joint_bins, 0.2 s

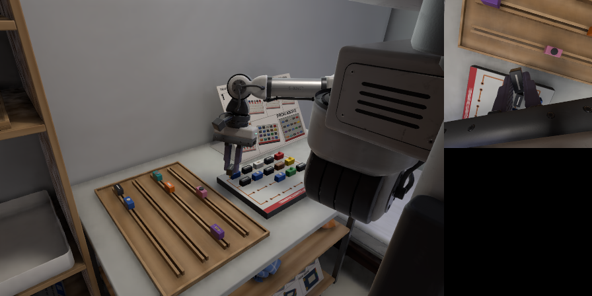R joints 80 95 -90 122 -74 85 -78, 606 -96 123, -10 18 -98, 87 49 0, 17. Torso joints 599. Base. Camera 96 345 522, 70 -56 -45, -61 -79 2

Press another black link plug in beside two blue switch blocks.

147 128 127 128 127 125 136 0 128 128 128 128
